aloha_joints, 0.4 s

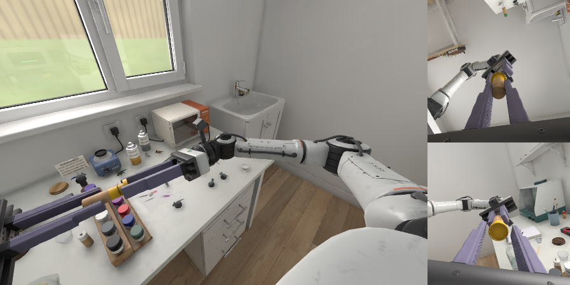R joints 59 58 -69 107 -16 44 -66, 431 -32 313, 0 100 0, 90 0 -44, 48. L joints 68 59 -82 107 -6 42 70, 430 28 313, 0 -100 0, 98 0 19, 22. Torso joints 330. Base. Head -35 34. Camera 143 -51 578, 68 -47 -56, -57 -82 0
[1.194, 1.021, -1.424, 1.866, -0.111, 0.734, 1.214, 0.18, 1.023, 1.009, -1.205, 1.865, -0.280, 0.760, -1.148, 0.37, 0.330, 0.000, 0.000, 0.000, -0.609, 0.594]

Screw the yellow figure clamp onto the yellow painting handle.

[1.246, 1.022, -1.488, 1.861, -0.062, 0.736, 1.467, 0.00, 0.958, 0.994, -1.124, 1.865, -0.338, 0.771, -1.395, 0.37, 0.330, 0.000, 0.000, 0.000, -0.609, 0.594]
